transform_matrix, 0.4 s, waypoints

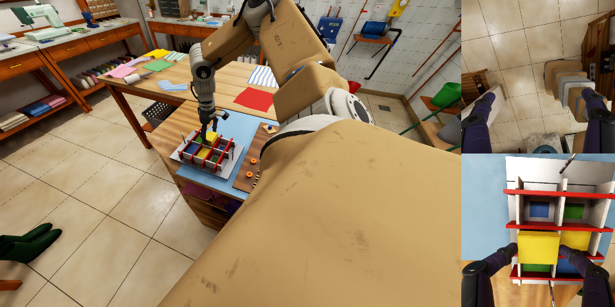R 382 -456 90, 1 1 -100, -12 99 1, 58, tips 0 -37 146, 0 37 147. L 330 336 340, 0 0 -100, 0 -100 0, 126, tips 0 75 146, 0 -74 147. Base. Head -60 50. Camera 55 -68 565, 32 -55 -77, -87 -50 0
right matrix: -0.992 -0.123 0.007 0.382 -0.123 0.992 0.009 -0.456 -0.008 0.008 -1.000 0.090; gripper: 0.058; thumb: 0.000 -0.037 0.146; index: 0.000 0.037 0.147
left matrix: 1.000 0.001 -0.002 0.330 0.001 -1.000 0.000 0.336 -0.002 0.000 -1.000 0.340; gripper: 0.126; thumb: 0.000 0.075 0.146; index: 0.000 -0.074 0.147
base: 0.000 0.000 0.000
head: -1.045 0.874

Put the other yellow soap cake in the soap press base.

right matrix: -0.992 -0.127 0.005 0.383 -0.127 0.992 -0.005 -0.455 -0.005 -0.006 -1.000 0.079; gripper: 0.043; thumb: 0.000 -0.032 0.145; index: 0.000 0.029 0.146
left matrix: 1.000 0.001 -0.001 0.331 0.001 -1.000 -0.001 0.335 -0.001 0.001 -1.000 0.340
